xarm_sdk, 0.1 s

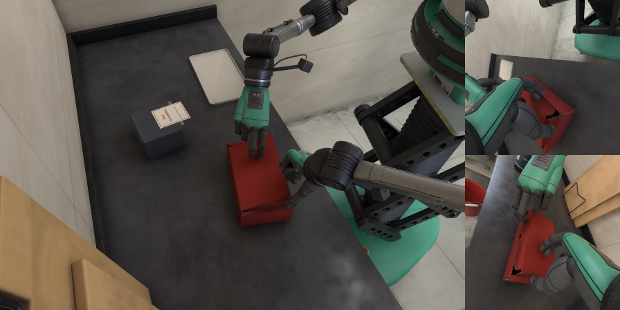R 490 35 94, 0 -2 -100, 29 96 -2, 52, tips 16 16 124, 23 85 124, 6 82 125, -10 40 66, -21 39 59. L 443 184 86, 41 3 -91, 33 93 18, 60, tips 14 -10 125, 24 -86 125, 7 -84 125, -10 -40 66, -22 -39 60. Base. Camera 632 571 743, -9 -61 -79, -99 15 0
right.set_servo_cartesian([489.8, 35.1, 93.8, -178.8, 0.6, 163.4])
right.set_gripper_position(461)
right.move_thumb(16.0, 16.5, 124.3)
right.move_index(23.5, 85.4, 124.4)
right.move_middle(6.4, 81.8, 125.3)
right.move_ring(-9.7, 40.3, 65.8)
right.move_little(-21.5, 39.1, 59.4)
left.set_servo_cartesian([442.6, 183.7, 85.7, 168.8, 22.0, 156.3])
left.set_gripper_position(532)
left.move_thumb(14.4, -10.2, 124.7)
left.move_index(24.2, -86.1, 125.2)
left.move_middle(6.6, -84.4, 125.2)
left.move_ring(-10.5, -39.7, 66.4)
left.move_little(-21.6, -39.0, 59.9)
base.move(0.0, 0.0, 0.0)

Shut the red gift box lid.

right.set_servo_cartesian([489.0, 41.5, 84.4, -171.2, 1.5, 166.2])
right.set_gripper_position(470)
right.move_thumb(15.4, 12.2, 124.3)
right.move_index(24.3, 78.2, 125.0)
right.move_ring(-9.8, 40.3, 65.5)
right.move_little(-21.3, 39.2, 59.4)
left.set_servo_cartesian([429.4, 191.7, 96.8, 171.6, 21.3, 151.4])
left.set_gripper_position(542)
left.move_thumb(15.0, -8.5, 124.2)
left.move_index(24.2, -86.3, 125.2)
left.move_middle(5.4, -83.1, 125.1)
left.move_ring(-10.6, -39.6, 66.5)
left.move_little(-21.3, -38.9, 59.4)
base.move(0.0, -0.2, 0.0)
